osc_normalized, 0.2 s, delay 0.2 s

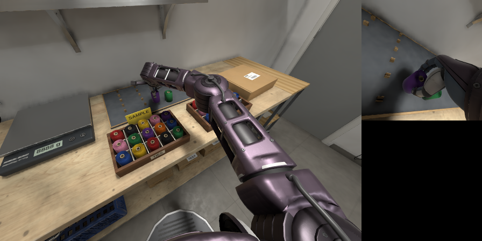R 710 -37 78, 9 -1 -100, 98 -16 9, 40, tips 12 12 104, 20 65 105, 5 65 105, -8 34 49, -18 33 44. Base. Camera 129 -23 463, 66 -18 -73, -27 -96 0

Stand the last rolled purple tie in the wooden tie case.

[-0.029, -0.171, 0.141, 0.000, 0.000, -0.033, 0.37, 0.000, 0.000, 0.000, 0.000, 0.000, 0.000, 0.000, 0.000, 0.000, 0.000, 0.000, 0.000, 0.000, 0.000, 0.000, 0.000, 0.000, 0.000]
